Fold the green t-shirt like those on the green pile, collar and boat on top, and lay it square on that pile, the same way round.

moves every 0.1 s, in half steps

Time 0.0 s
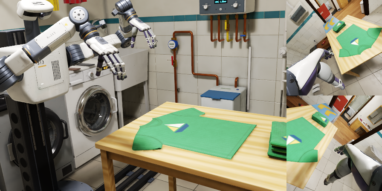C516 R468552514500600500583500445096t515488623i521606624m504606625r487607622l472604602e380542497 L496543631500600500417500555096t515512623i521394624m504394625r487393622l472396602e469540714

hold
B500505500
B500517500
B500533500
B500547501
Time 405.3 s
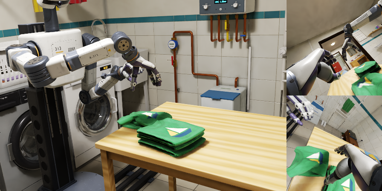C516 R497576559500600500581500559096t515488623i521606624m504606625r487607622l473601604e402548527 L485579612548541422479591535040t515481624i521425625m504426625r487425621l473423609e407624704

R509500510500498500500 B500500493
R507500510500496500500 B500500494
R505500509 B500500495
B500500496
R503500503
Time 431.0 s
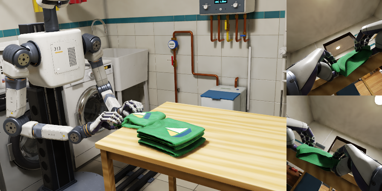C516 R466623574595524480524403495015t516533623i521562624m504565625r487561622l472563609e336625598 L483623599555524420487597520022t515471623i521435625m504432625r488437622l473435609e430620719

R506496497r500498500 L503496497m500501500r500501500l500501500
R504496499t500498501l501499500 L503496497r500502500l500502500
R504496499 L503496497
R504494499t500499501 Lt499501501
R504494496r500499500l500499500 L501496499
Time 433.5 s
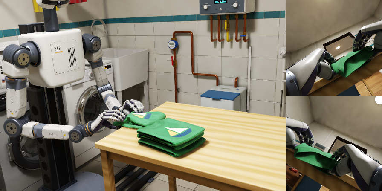C516 R468621573595524481524403495053t515512627i521579628m504580628r487575625l470579611e337626596 L484621598555524420487597520012t515468624i521441625m504440625r488446622l472444609e430620718

R497504503500500497500t500469496m500528499r501534498l500528494
R496504504i500518496m500519497r501524497l502516494
R496506504500500497500i500507498m500508498r500513497l502509495
R497504503499500496500
R499504501
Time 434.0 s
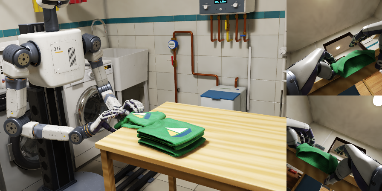C516 R467622574596521481521402496096t515488623i521606624m504606625r487607621l473602604e337626597 L484621598555524420487597520012t515468624i521441625m504440625r488446622l472444609e430620718

R500502500499500496500
R500504500
R500504500500500497500
R500504500500500497500
R500504500500500497500
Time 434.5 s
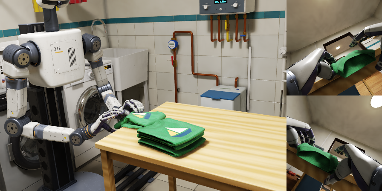C516 R467623574596519481519402496096t515488623i521606624m504606625r487607621l473602604e337626597 L484621598555524420487597520012t515468624i521441625m504440625r488446622l472444609e430620718

R500504500500500497500
hold
R500500500499500499500
hold
hold
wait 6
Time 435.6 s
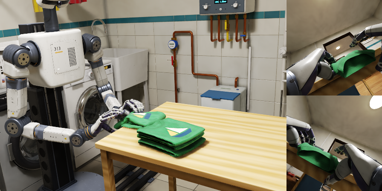C516 R467623574597518481517402497096t515488623i521606624m504606625r487607621l473602603e338626597 L484621598555524420487597520012t515468624i521441625m504440625r488446622l472444609e430620718

Rl499502499
hold
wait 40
R501500499
R503500497
R507500496
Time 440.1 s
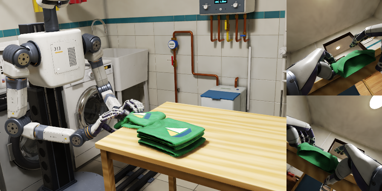C516 R467623573597518481517402497096t515488623i521606624m504606625r487607621l472604602e338626596 L484621598555524420487597520012t515468624i521441625m504440625r488446622l472444609e430620718

R509500495
R512500495
R512500495
R512500495
R510500493
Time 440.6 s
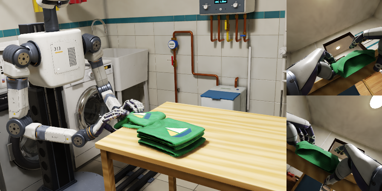C516 R470623572597518481517402497096t515488623i521606624m504606625r487607621l472604602e341626595 L484621598555524420487597520012t515468624i521441625m504440625r488446622l472444609e430620718

R510498493
R510498493
R510498496500502500500
R510496496
R507492496
